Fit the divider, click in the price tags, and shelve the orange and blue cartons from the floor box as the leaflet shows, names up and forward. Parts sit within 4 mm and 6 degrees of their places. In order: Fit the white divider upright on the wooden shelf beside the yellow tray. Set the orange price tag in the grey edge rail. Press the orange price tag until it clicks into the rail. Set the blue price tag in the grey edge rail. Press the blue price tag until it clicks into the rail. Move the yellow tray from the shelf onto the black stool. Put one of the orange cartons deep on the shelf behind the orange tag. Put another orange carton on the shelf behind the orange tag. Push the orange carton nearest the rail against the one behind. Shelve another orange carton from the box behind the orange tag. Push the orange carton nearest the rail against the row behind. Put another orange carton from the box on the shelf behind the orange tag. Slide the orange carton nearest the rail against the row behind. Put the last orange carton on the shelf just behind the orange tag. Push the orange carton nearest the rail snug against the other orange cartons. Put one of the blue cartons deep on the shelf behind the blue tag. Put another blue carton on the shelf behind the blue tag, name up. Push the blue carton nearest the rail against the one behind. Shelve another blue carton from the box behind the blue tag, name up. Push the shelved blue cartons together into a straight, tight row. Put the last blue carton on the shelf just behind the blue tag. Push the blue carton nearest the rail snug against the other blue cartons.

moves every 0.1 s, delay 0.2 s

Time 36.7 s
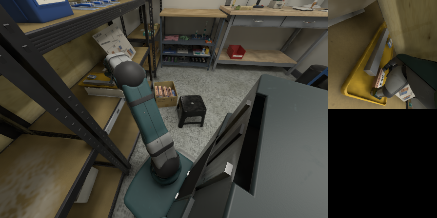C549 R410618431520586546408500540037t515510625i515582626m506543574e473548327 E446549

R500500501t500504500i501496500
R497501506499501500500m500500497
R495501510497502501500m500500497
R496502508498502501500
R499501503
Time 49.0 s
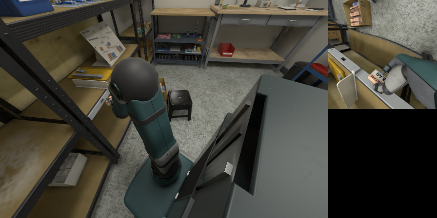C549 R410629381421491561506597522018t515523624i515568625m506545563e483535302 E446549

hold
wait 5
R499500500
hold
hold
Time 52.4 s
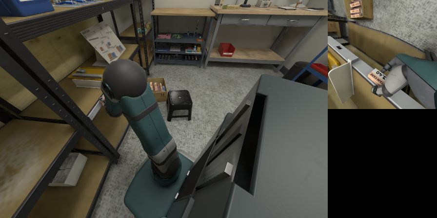C549 R398629382417492554507596526031t516514624i515578625m506543569e477537306 E446549

R505499499500501500500m500500502
R513499498500502500500m500500501
R515494497m500500501
R509486496
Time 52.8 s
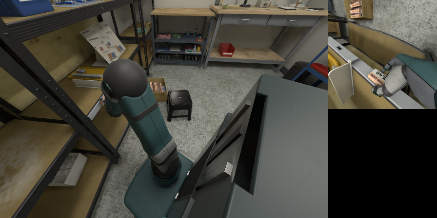C549 R401629382417492555507596525029t515516624i515578625m506543573e479537305 E446549

R503482496
R498484497
R494490498500499500500
R491496500500499500500
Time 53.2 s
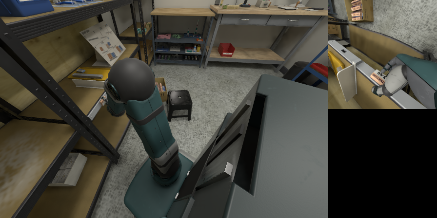C549 R403624381417492556507596525029t515516624i515578625m506544574e484534300 E446549

R489498501
R486498502500499501500i499498500
R483498502501498501500
R480498502i498499501
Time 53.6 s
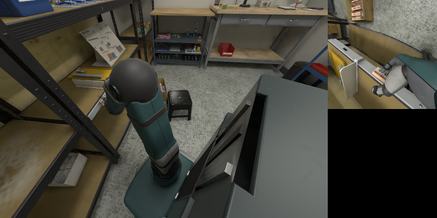C549 R401623380417494555509597524029t515516624i516578625m506544574e484534300 E446549

R479497502501498503500
R479496502
hold
Ri496502502
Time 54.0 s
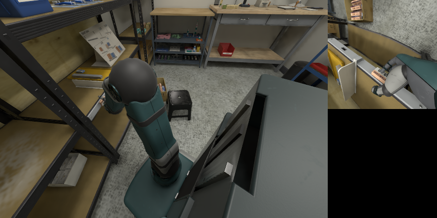C549 R401623380416496554511597523028t515516624i517576624m506544574e483534300 E446549

hold
R486496500503499505500i495502502
R500496499503501505500i495503502
R513497497502503504500i495502501
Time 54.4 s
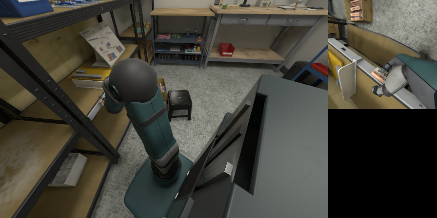C549 R401623380416496554511597523029t515516624i517576625m506544574e484534300 E446549

R525500494501504503500
R524500495500504502500i501498499
R513500498i502498499
hold
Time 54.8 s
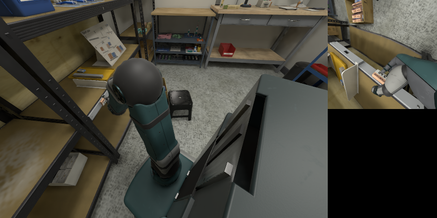C549 R410622379419492558509597525030t515516624i513579627m506543574e489533297 E446549

hold
hold
R499500499 B500500498
B500500491
